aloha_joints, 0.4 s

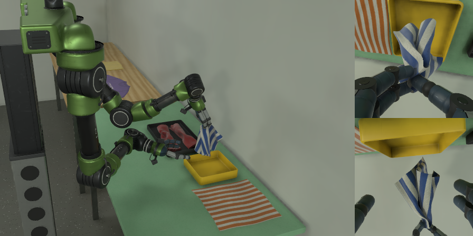R joints -53 -1 92 -79 -94 -10, 522 9 146, 96 1 -26, -1 100 0, 106, tips 0 -62 145, 12 60 147, -12 61 147. L joints -26 31 93 -42 -115 -75, 642 28 252, 38 -13 -92, 0 99 -14, 0, tips 0 4 143, 12 -8 145, -12 -7 146. Torso joints 722. Base. Camera -41 -1378 1014, 33 84 -43, 94 -35 3
[-0.459, 0.534, 1.621, -0.738, -2.004, -1.318, 0.00, 0.000, 0.004, 0.143, 0.012, -0.008, 0.145, -0.012, -0.007, 0.146, -0.928, -0.022, 1.604, -1.371, -1.635, -0.173, 0.84, 0.000, -0.062, 0.145, 0.012, 0.060, 0.147, -0.012, 0.061, 0.147, 0.722, 0.000, 0.000, 0.000]

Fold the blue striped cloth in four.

[-0.459, 0.534, 1.621, -0.738, -2.005, -1.317, 0.00, 0.000, -0.005, 0.138, 0.012, -0.001, 0.142, -0.012, 0.002, 0.141, -0.928, -0.022, 1.605, -1.371, -1.634, -0.173, 0.84, 0.000, -0.062, 0.145, 0.012, 0.061, 0.147, -0.012, 0.061, 0.147, 0.722, 0.000, 0.000, 0.000]
